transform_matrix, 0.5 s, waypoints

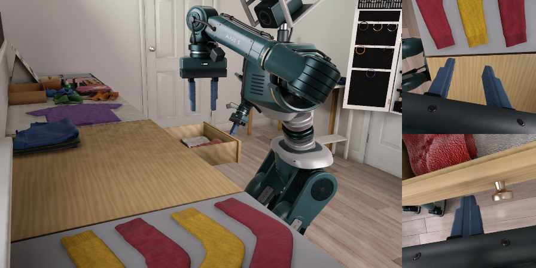R 50 -558 749, 48 24 -85, 27 -96 -11, 0. L 360 327 1125, -1 2 -100, 100 0 -1, 41. Base. Camera 519 1219 1337, -16 -94 -30, -99 17 1
right matrix: 0.834 0.275 0.478 0.050 0.179 -0.955 0.236 -0.558 0.521 -0.112 -0.846 0.749; gripper: 0.000
left matrix: -0.004 1.000 -0.014 0.360 1.000 0.005 0.021 0.327 0.022 -0.014 -1.000 1.125; gripper: 0.041
base: 0.000 0.000 0.000

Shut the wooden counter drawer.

right matrix: 0.836 0.266 0.480 0.060 0.172 -0.957 0.232 -0.555 0.522 -0.111 -0.846 0.750
